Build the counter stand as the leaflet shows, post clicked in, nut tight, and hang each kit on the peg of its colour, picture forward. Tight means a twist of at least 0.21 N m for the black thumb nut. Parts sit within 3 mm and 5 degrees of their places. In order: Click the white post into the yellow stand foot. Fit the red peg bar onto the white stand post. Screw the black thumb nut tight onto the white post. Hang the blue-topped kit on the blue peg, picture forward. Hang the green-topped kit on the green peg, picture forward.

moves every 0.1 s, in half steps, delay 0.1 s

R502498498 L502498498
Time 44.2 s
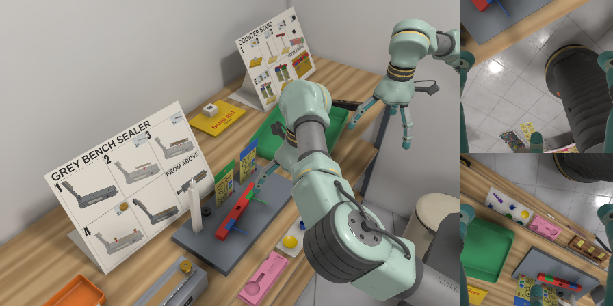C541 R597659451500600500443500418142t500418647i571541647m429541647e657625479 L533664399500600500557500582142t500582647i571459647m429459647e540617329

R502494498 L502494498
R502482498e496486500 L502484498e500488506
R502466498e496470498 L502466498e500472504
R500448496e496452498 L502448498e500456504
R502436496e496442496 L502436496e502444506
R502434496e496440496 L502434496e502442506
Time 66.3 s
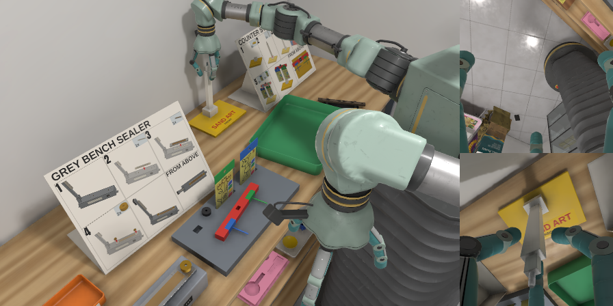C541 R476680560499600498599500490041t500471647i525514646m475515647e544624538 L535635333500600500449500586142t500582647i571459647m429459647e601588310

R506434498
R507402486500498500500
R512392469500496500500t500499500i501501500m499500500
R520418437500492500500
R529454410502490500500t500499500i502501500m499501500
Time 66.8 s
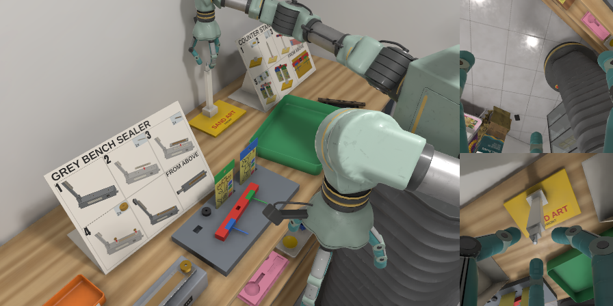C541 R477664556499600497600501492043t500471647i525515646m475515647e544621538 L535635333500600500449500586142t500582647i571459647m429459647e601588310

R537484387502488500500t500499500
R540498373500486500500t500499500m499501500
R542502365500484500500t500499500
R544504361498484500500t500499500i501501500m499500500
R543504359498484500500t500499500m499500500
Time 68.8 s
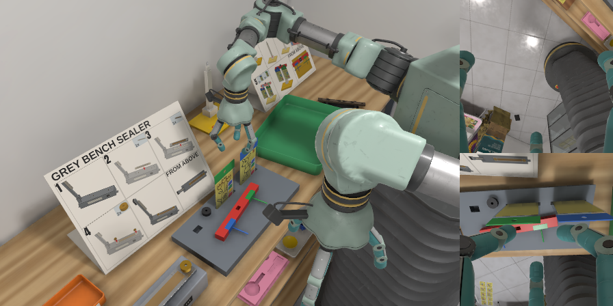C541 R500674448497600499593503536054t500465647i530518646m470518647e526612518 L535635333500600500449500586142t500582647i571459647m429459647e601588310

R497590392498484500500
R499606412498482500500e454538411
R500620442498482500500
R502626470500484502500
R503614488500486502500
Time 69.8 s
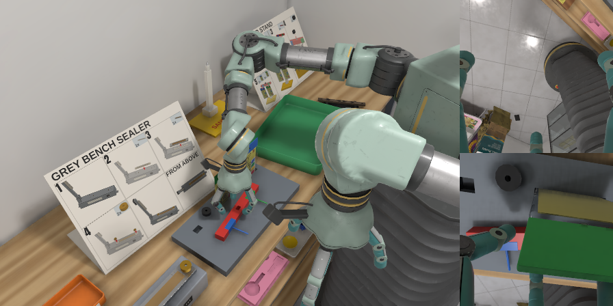C541 R499711428497600499585503553055t500465647i531518646m469518647e513627494 L535635333500600500449500586142t500582647i571459647m429459647e601588310

hold
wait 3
R502496500
R500496502
hold
hold
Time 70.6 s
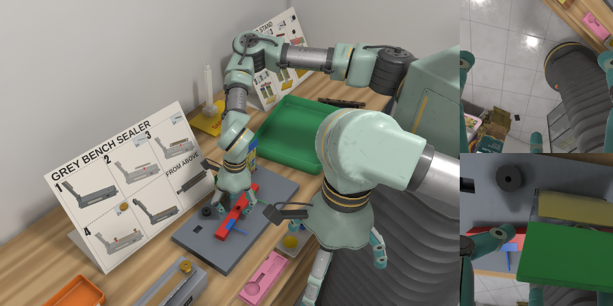C541 R498711429497600499585503553055t500465647i531518646m469518647e513627494 L535635333500600500449500586142t500582647i571459647m429459647e601588310

hold
R504512498t500501500i499499500m502499500
R504528498t500503499i496498499m505497498
R504538498t500502500i498499500m502499500
R504536500t500505499i494497499m507496498
R504522500t500499500i501500500m499500500
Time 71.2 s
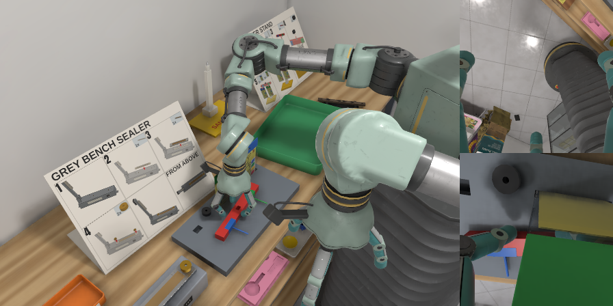C541 R498714429497600499585503553050t500467646i528516646m472516646e512629494 L535635333500600500449500586142t500582647i571459647m429459647e601588310

Rt500500501i501500500
Rt500503501i498499501m502499501
R504506502
Rt500506500
R504506502500500498500t500506500i496497500m504498500
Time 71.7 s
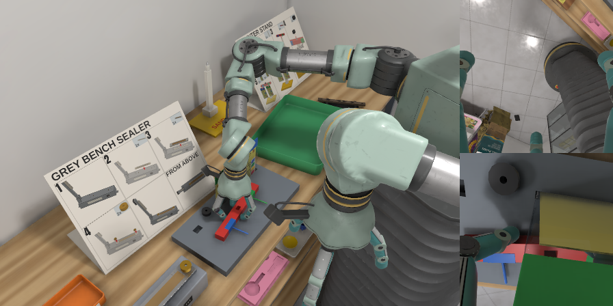C541 R498717428496600499585504553044t500470647i526515647m474515647e512630493 L536635333500600500449500586142t500582647i571459647m429459647e601588310

Rt500503500i498499500m502499500
Rt500510496i488493495m513493495
Rt500518491i478487488m523486488
Rt500520490i476487486m526485485
Rt500516493i482493491m525484486
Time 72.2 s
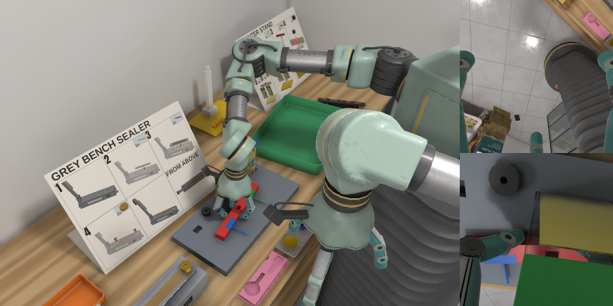C541 R498717428495600499585505553031t500478645i519508644m477515647e512630493 L535635333500600500449500586142t500582647i571459647m429459647e601588310

R504504504t500509497i489504498m522484488
Rt500505499i495512503m518482490
Rt500502500i497515504m514482492
Rt499500500i499515503m510483493
R506490504t500497501i503514504m507487496
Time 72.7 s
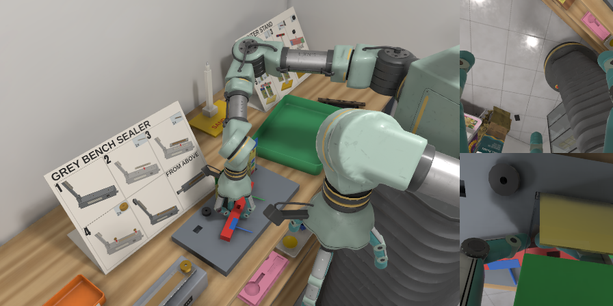C541 R498717428495600499585504553023t500483644i513500641m478517647e512630493 L535635333500600500449500586142t500582647i571459647m429459647e601588310

R512462505t500496502i505512504m507491497
R523442509t500496501i505509502m508495497
R537434512i501506501m509496497
R539448514
Rt500502499i494501498m515493494
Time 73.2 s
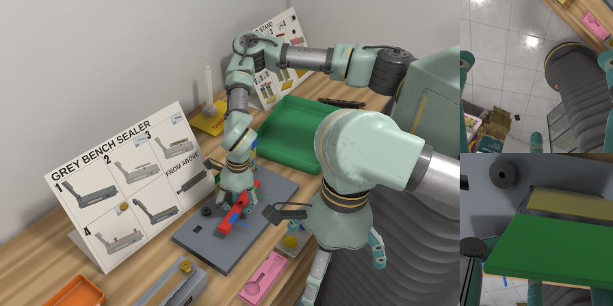C541 R501710430496600499585504553033t500478645i520511645m474513647e513627496 L535635333500600500449500586142t500582647i571459647m429459647e601588310

Rt500506498i489498496m519491492
R504494500t499508497i486497494m521489490
Rm521489490
Ri488499496m519491492
R504494500t499505498i489500496m518492492
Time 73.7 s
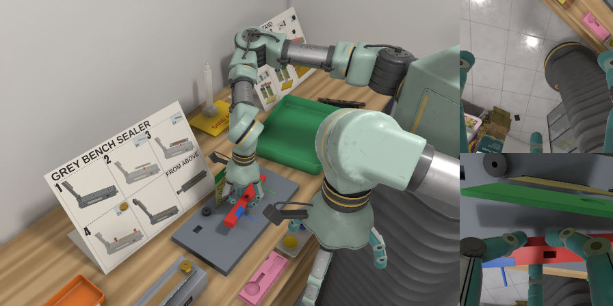C541 R504707431497600499585503553031t500479645i518510645m475513647e514625498 L535635333500600500449500586142t500582647i571459647m429459647e601588310

R504486500i490500497e498484494 L506486500e494492502
R504470500t499504499m518492493e498468494 L504470500e494476502
R502452500t499504499e498452492 L504452500e494458502
R504444500t499504499i490500497e498446494 L504446500e494448502
R504450500t499503499i491501497m517492493e498452494 L504450500e494454502
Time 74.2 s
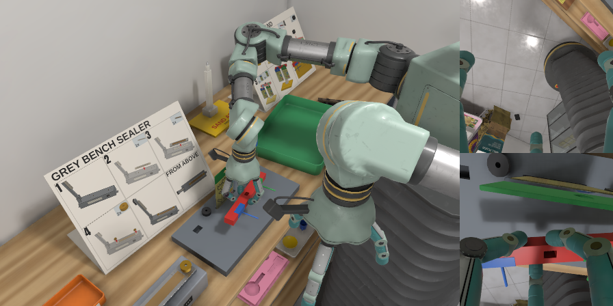C541 R504703431497600499585504553031t500479645i519510645m475514647e514621498 L535631333500600500449500586142t500582647i571459647m429459647e601584310

R504466500t499502499i492502498m516493494 L504466500e494470502
Rt499501499m515494494
Ri493502498
hold
R502494500t499503499i491501497m517493493
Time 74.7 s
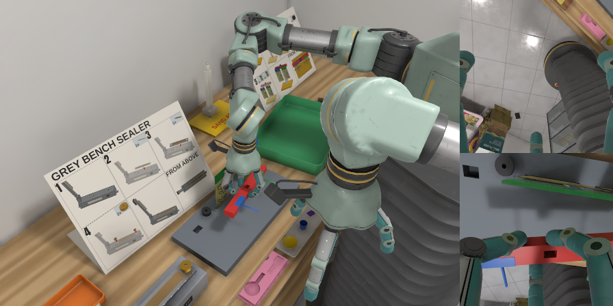C541 R504697431497600499585503553032t500479645i519510645m475514647e514614498 L535625333500600500449500586142t500582647i571459647m429459647e601578310

Rt499504499i489500496m519491492
Rt499504499
Rt499503499m518492492
Rt499502499 B501498500
Rt499502499i490501497m517493493 B502496500
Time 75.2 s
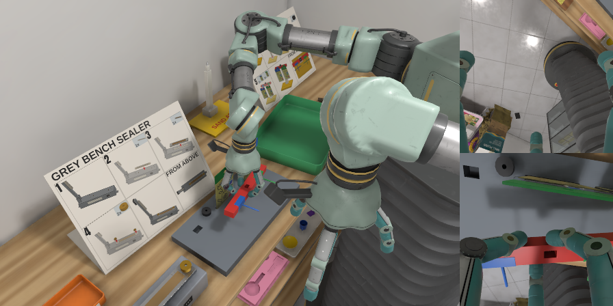C541 R504696431497600499585503553031t500479645i519510645m475514647e514614498 L535624333500600500449500586142t500582647i571459647m429459647e601578310

Ri491501497
Rt499502500
Rt499502500i490501497m518493493
hold
Rt499502499m517493493
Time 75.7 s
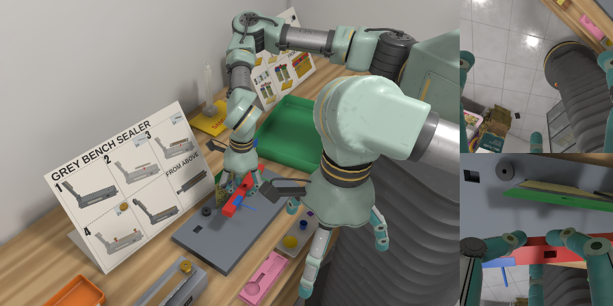C541 R503697432497600499585503553032t500479646i519510645m475514647e513614498 L534625334500600500449500586142t500582647i571459647m429459647e600578310

Rt499502499i492501497m516494494
Rt499501500i493502498m515494495
Rm514495495
hold
hold
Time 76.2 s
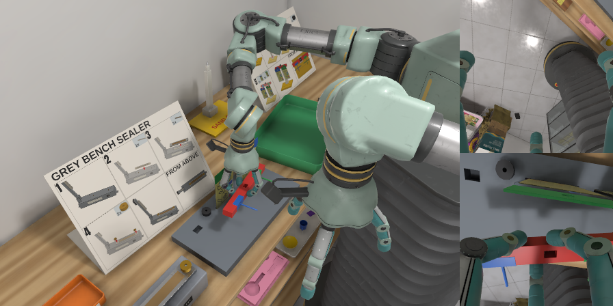C541 R503696431497600499585503553032t500479646i519511645m475514647e513614498 L534624334500600500449500586142t500582647i571459647m429459647e600578310

Rt499500499i494502498m513495495
Ri495502499m512495496
Rm511495496
R502492500t499502500i492501498m515493494
R502466500t499505499i489499496m520491491
